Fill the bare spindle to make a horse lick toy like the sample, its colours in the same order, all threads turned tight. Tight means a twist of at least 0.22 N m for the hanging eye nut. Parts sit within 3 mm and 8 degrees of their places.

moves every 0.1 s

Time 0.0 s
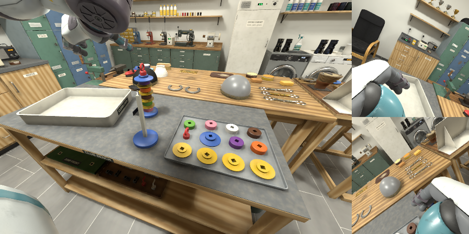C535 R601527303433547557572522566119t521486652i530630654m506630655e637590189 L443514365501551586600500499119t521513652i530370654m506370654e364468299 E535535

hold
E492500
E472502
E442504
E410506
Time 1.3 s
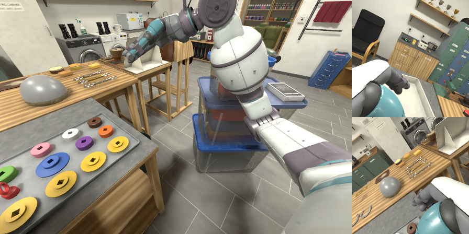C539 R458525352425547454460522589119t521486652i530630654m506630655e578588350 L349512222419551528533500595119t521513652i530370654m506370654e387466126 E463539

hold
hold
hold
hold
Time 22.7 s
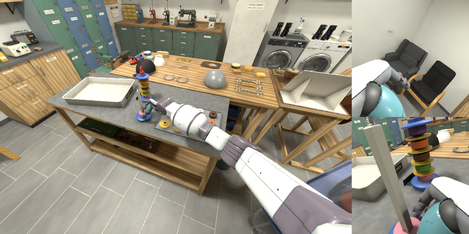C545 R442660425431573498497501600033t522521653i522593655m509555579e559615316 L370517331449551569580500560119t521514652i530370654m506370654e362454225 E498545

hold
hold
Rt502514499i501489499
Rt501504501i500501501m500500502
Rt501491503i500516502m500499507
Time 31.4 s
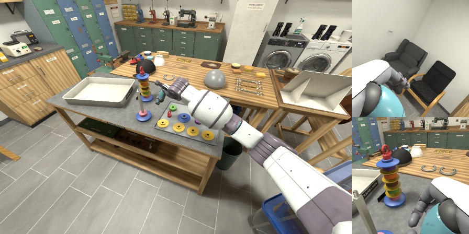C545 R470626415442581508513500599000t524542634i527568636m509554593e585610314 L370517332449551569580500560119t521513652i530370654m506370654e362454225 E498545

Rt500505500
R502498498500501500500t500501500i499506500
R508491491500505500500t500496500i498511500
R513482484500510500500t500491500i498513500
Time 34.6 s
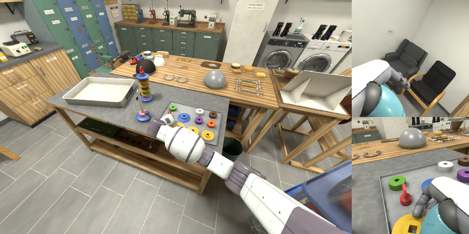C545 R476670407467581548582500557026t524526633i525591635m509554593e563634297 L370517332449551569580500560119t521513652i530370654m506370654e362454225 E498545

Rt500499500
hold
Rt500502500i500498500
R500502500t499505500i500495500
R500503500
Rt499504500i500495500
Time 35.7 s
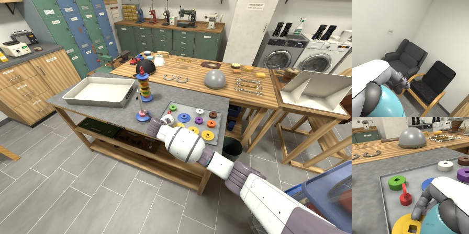C545 R476670408466581548582501557018t525530633i526583635m509554592e563634297 L370517332449551569580500560119t521513652i530370654m506370654e362454225 E498545

Rt499503499i500497499
Rm500500496
R500503500t500503500i501496499m500500496
hold
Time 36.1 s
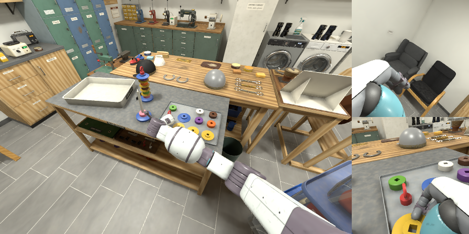C545 R476670408466581548582501557017t525531633i526584635m509555587e563634298 L370517332449551569580500560119t521514652i530370654m506370654e362454225 E498545

R501503500t500504499i501494498m500500496
hold
Rt499505498i501493498m500500496
hold
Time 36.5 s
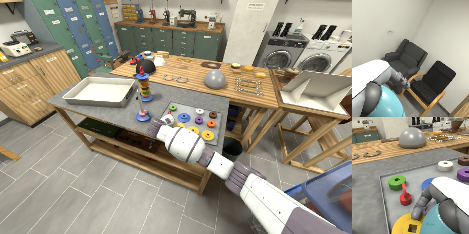C545 R476670407466581548582501557017t526531633i526584635m509555582e563634297 L370517332449551569580500560119t521514652i530370654m506370654e362454225 E498545

R500499500m500500497
R500490500m500501497
R500480501t499504499
R499470501t499502499i500495499e501492508
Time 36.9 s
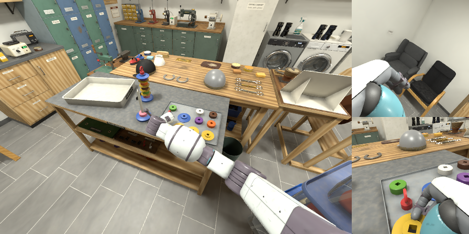C545 R476664407466581548582501557018t525531634i526583635m509556579e563633298 L370517332449551569580500560119t521514652i530370654m506370654e362454225 E498545

R498466501i500496499m500500501e501490511
R496462503500496499500t500502499m500500502e503488513
R494461505500492499500m500499503e506487514
R491455508500487500500e510482516
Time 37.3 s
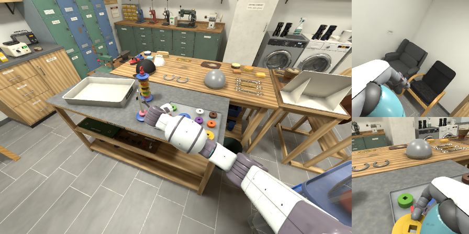C545 R473647409463581546578500563017t525531634i525583636m509555581e565629303 L370517331449551569580500560119t521513652i530370654m506370654e362454225 E498545

R490453509499483500500e514479518
R489450510500481500500e514476520
R489451510500481500500t500503498i501495498e513475520
R487450511500481500500m500501498e510473520
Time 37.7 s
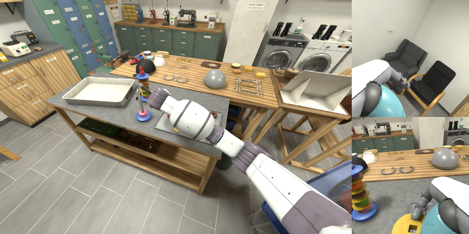C545 R468626413453581534558499582017t525531634i526583636m509555582e570619311 L370517331449551569580500560119t521514652i530370654m506370654e362454225 E498545

R486451512499481500500t500504498i501494498e507471520
R484455513499481500500t500505498i501493497m500501498e502471520
R482460514500483501500m500500498e498473519
R482474513500486501500
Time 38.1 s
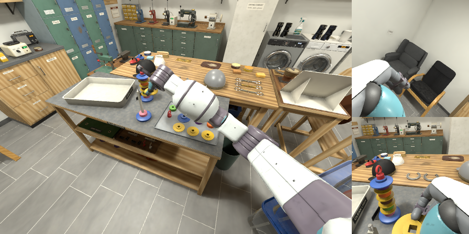C545 R460608418446582521535500594018t525531634i526583635m509556579e571607320 L370517332449551569580500560119t521514652i530370654m506370654e362454225 E498545

R485488512500490500500
R491497507
Ri501494498
R500500500t501504498
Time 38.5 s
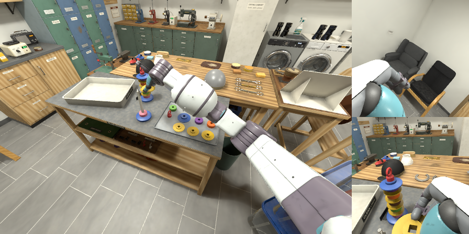C545 R457606420445582517529500596017t525531634i526583636m509555579e569603323 L370517332449551569580500560119t521514652i530370654m506370654e362454225 E498545

Rt500502499i500496499
R499500501500500501500m500500502
R490501503m500500503
R480501505499499501500
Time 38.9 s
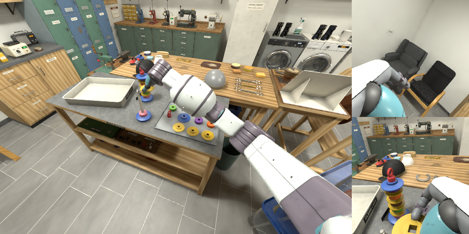C545 R454606421444581517529500596017t525531634i525583636m509555581e567603323 L370517332449551569580500560119t521514652i530370654m506370654e362454225 E498545

R472500507499499502500i501496498
R470501508499500502500m500500501
R473501507500500502500e477494505
R479500505t500503498e483494505
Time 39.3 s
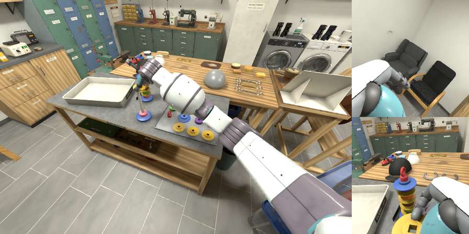C545 R443607424442580515528502596017t525531634i526583635m509555582e557602325 L370517332449551569580500560119t521514652i530370654m506370654e363454225 E498545

R487501504500500501500t500504498i500495498m500500498
R491505502t500503498
R495507501t500502499i500496499m500500499
R498510500m500500501
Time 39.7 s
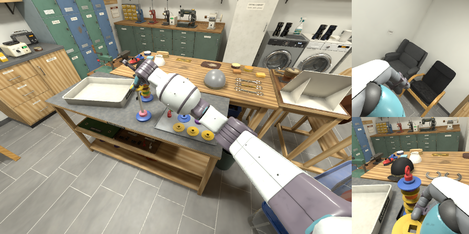C545 R439609425441579515528503596017t525531634i525583636m509555580e553601326 L370517332449551569580500560119t521514652i530370654m506370654e362454225 E498545

R500513500
R501512500m500500502
R501511500
R501513500
